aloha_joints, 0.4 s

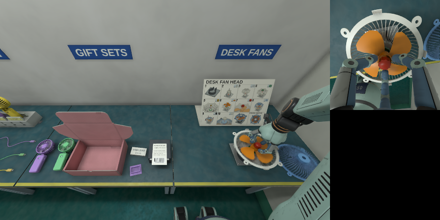R joints 37 17 115 7 41 89, 331 -257 147, 0 -1 -100, -65 -76 1, 40, tips 0 -28 146, 24 14 146, -24 14 147. Torso joints 261. Base. Camera 53 210 708, 67 0 -74, 0 -100 0
[0.639, 0.288, 2.011, 0.123, 0.719, 1.548, 0.28, 0.000, -0.028, 0.146, 0.024, 0.014, 0.146, -0.024, 0.014, 0.147, 0.261, 0.000, 0.000, 0.000]

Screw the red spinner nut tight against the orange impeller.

[0.639, 0.291, 2.007, 0.122, 0.725, 0.711, 0.28, 0.000, -0.028, 0.146, 0.024, 0.013, 0.146, -0.025, 0.015, 0.147, 0.261, 0.000, 0.000, 0.000]
